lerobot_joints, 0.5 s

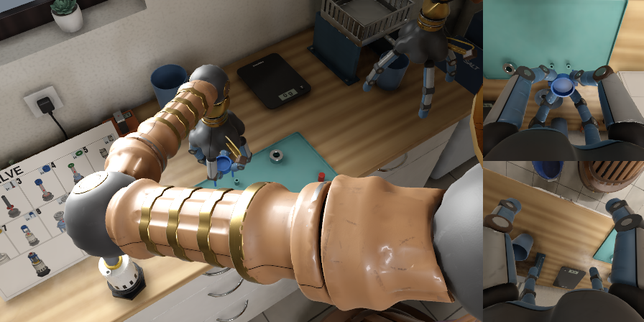R joints 99 61 -115 126 52 -89 -16, 424 -423 216, 0 1 -100, 64 77 0, 195, tips 0 -110 179, 109 0 179, 0 109 179, -109 0 179. L joints 29 65 -109 86 65 -71 7, 648 58 136, 0 -1 -100, -52 86 -1, 42, tips 0 30 178, 32 1 178, -1 -32 178, -30 0 178. Torso joints 668. Camera 131 458 1050, 43 -39 -81, -72 -69 -5
{"right_j1.pos": 98.9, "right_j2.pos": 60.6, "right_j3.pos": -114.9, "right_j4.pos": 125.7, "right_j5.pos": 52.3, "right_j6.pos": -89.1, "right_j7.pos": -16.4, "right_grip.pos": 100, "right_thumb_x.pos": 0.0, "right_thumb_y.pos": -109.6, "right_thumb_z.pos": 178.9, "right_index_x.pos": 109.4, "right_index_y.pos": 0.0, "right_index_z.pos": 179.0, "right_middle_x.pos": 0.0, "right_middle_y.pos": 109.4, "right_middle_z.pos": 179.0, "right_ring_x.pos": -109.4, "right_ring_y.pos": 0.0, "right_ring_z.pos": 179.0, "left_j1.pos": 28.7, "left_j2.pos": 65.4, "left_j3.pos": -108.6, "left_j4.pos": 86.4, "left_j5.pos": 65.1, "left_j6.pos": -71.0, "left_j7.pos": 7.1, "left_grip.pos": 22, "left_thumb_x.pos": 0.0, "left_thumb_y.pos": 30.1, "left_thumb_z.pos": 178.1, "left_index_x.pos": 31.8, "left_index_y.pos": 0.5, "left_index_z.pos": 178.5, "left_middle_x.pos": -0.5, "left_middle_y.pos": -31.8, "left_middle_z.pos": 178.5, "left_ring_x.pos": -30.1, "left_ring_y.pos": 0.4, "left_ring_z.pos": 177.9, "t1.pos": 667.8}

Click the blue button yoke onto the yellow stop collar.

{"right_j1.pos": 98.9, "right_j2.pos": 60.6, "right_j3.pos": -114.9, "right_j4.pos": 125.7, "right_j5.pos": 52.3, "right_j6.pos": -89.0, "right_j7.pos": -16.5, "right_grip.pos": 100, "right_thumb_x.pos": 0.0, "right_thumb_y.pos": -109.6, "right_thumb_z.pos": 178.9, "right_index_x.pos": 109.4, "right_index_y.pos": 0.0, "right_index_z.pos": 179.0, "right_middle_x.pos": 0.0, "right_middle_y.pos": 109.4, "right_middle_z.pos": 179.0, "right_ring_x.pos": -109.4, "right_ring_y.pos": 0.0, "right_ring_z.pos": 179.0, "left_j1.pos": 40.9, "left_j2.pos": 69.2, "left_j3.pos": -108.1, "left_j4.pos": 95.7, "left_j5.pos": 66.7, "left_j6.pos": -75.2, "left_j7.pos": 14.6, "left_grip.pos": 14, "left_thumb_x.pos": 0.0, "left_thumb_y.pos": 11.4, "left_thumb_z.pos": 168.8, "left_index_x.pos": 2.7, "left_index_y.pos": 0.0, "left_index_z.pos": 163.1, "left_middle_x.pos": -0.3, "left_middle_y.pos": -3.0, "left_middle_z.pos": 163.2, "left_ring_x.pos": -2.6, "left_ring_y.pos": 0.1, "left_ring_z.pos": 162.9, "t1.pos": 668.3}
